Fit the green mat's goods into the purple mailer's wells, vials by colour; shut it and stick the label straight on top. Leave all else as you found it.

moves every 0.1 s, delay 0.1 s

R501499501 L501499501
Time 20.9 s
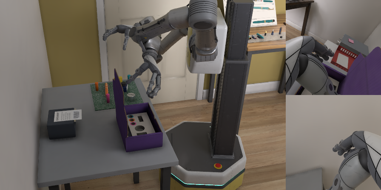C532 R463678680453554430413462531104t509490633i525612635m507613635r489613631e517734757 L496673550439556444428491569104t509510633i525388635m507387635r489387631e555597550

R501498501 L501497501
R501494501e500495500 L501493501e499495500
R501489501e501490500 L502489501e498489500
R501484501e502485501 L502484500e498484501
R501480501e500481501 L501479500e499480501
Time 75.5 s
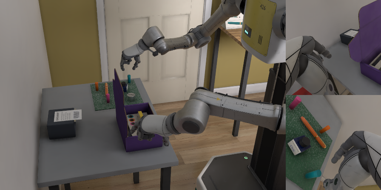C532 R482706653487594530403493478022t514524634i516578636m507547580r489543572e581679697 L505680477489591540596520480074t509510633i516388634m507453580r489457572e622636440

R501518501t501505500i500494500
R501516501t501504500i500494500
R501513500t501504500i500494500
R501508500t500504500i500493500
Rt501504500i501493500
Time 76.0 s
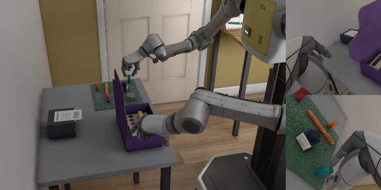C532 R482714653487594530403493478011t515531634i517569636m507547580r489543572e583681695 L505680477489591540596520480074t509510633i516388634m507453580r489457572e622636440

Rt501504500i501493500
Rt500502500i500497499
Rt501504499i501494498r500500499
Rt501510497i502490496m500500497r500500497 L501499501
Rt501514495i502487495
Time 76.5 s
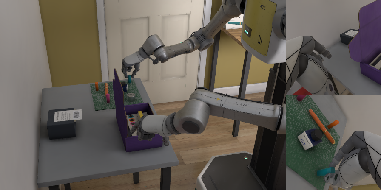C532 R482715653486594530403493478005t516534635i517563636m507547580r489543571e583682695 L505680477489591540596520480074t509510633i516388634m507453580r489457572e622636440

Rt501513496m500500496r500500497
Rt501513496i502487496m500500497r500500497
Rt501513496m500500497r500500497
Rt501513496m500500497r500500497
Rt501513496m500500497r500501497
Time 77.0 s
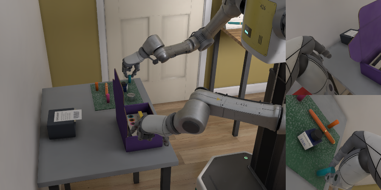C532 R482715653486594530403493478004t516535634i517562636m507547575r489543566e583682695 L505680477489591540596520480074t509510633i516388634m507453580r489457572e622636440

Rt501513496m500500497r500501497
hold
Rt501513496m500500497r500501498
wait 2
Rt502513496m500501498r500501499
hold
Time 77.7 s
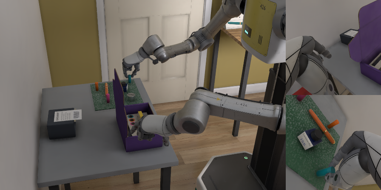C532 R482715653486594530403493478004t516535634i517562636m507549568r489546561e583682695 L505680477489591540596520480074t509510633i516388634m507453580r489457572e622636440

hold
R502492495
R504482487500498501500e491497499
R507479474500496502500
R509481461500494503500
R509485451500493503500
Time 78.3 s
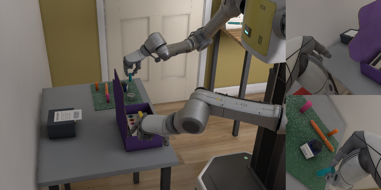C532 R484708642482594529404490472004t516535634i517562636m507549568r489546561e580682692 L505680477489591540596520480074t509510633i516388634m507453580r489457572e622636440

R508487448499493502500
R506489448499493502500
R504489449499493502500e481504471
R503489449500494501500e479502469
R502488448500494500500e478500466
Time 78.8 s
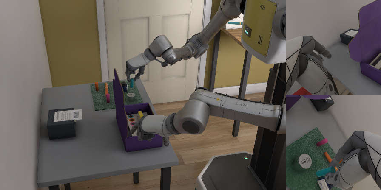C532 R487702614475593526409487461004t516535634i517562636m507549568r489546561e572685677 L505680477489591540596520480074t509510633i516388634m507453580r489457572e622636440

R502488448499494499500e478499464
R501487449499494499500
R500487449500494499500
R500488449501495498500
R500492448501495498500
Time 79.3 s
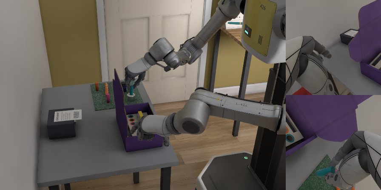C532 R487696585475594524413489452004t516535634i517562636m507549568r489546561e561684656 L505680477489591540596520480074t509510633i516388634m507453580r489457572e622636440

R500496448501495498500
R500506454501496498500e487491465
R499519462500497498500e486489479
R498525477500498499500e489491492
R498524491e497498499
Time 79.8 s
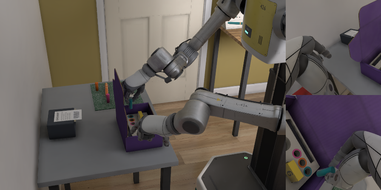C532 R486700563477594525416494446004t516535634i517562636m507549568r489546561e554680642 L505680477489591540596520480074t509510633i516388634m507453580r489457572e622636440

R499516499
hold
hold
R501499501
hold
hold
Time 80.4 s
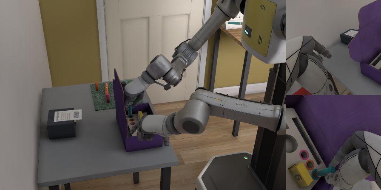C532 R485706562477594525416494446004t516535634i517562636m507549568r489546561e554680641 L505680477489591540596521480074t509510633i516388634m507453580r489457572e622636440

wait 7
R502501502499500501500
R503503502
R502504502499499501500
R501504501
R501505501
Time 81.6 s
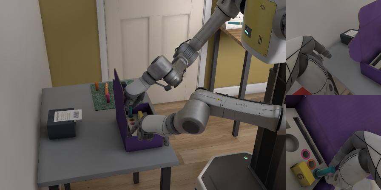C532 R486707562475594524417492445004t516535634i517562636m507549568r489546561e555681643 L505680477489591540596521480074t509510633i516388634m507453580r489457572e622636440

R501507501
R501509501
R501509501
R501505501
hold
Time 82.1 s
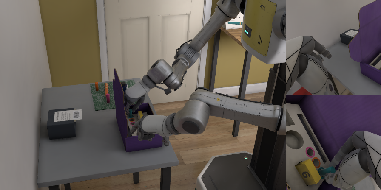C532 R486711562475594524417492445004t516535634i517562636m507549568r489546561e556682643 L505680477489591540596521480074t509510633i516388634m507453580r489457572e622636440

hold
hold
hold
R500498502
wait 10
Rt504512497r500501499
R501500501t502506499i501494498
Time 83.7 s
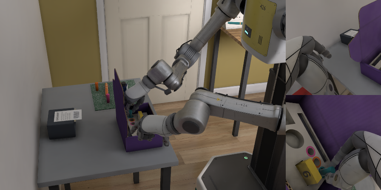C532 R486712562475594524417492445004t516535634i517562636m507549568r489546560e556682643 L505680477489591540596521480074t509510633i516388634m507453580r489457572e622636440

Rt500500499i500501500r500499500
Rt500500499r500499501
R501499502t500499500
Ri500501500
Rt500499500
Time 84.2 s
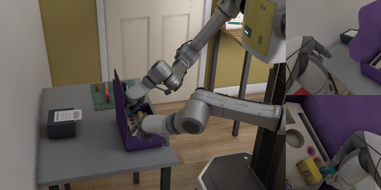C532 R486712563475594524417492445007t516533634i517564636m507549568r489546561e557682643 L505680477489591540596521480074t509510633i516388634m507453580r489457572e622636440

Rt499496500i499506500m500500501r500500501
Ri499506499m500499505r500498505
Rm500499504r500498507
Rt500500501m499499507r500498507
R502493501t500497500i500504500m499501505r500500505
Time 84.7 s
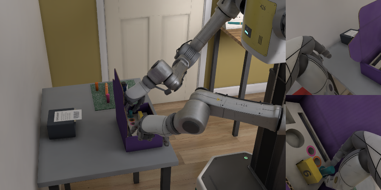C532 R486712563475594524417492445014t515529634i517570635m507548572r489544567e557682643 L505680477489591540596521480074t509510633i516388634m507453580r489457572e622636440

R502487502t499494500i500506500m500501504r500500503
R503481507500501501500t499492499i500507500m500500502
R503477516499502502500t499495500m500500502r500500501
R499479531498504503500t500499500m500500502e500499523
R494484545497506505500m500500502e503501533
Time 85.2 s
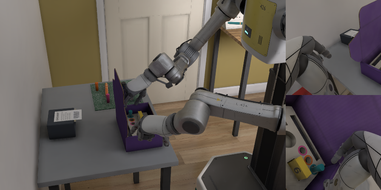C532 R487703567474594523416489447025t514522634i517578635m507548578r489543571e556682645 L505680477489591540596521480074t509510633i516388634m507453580r489457572e622636440

R489490551497507505500e507502536
R484495551498508505500m500499501e507500533
R479498549499508504500m500499501
R476500548499508503500
R472500546499509501500
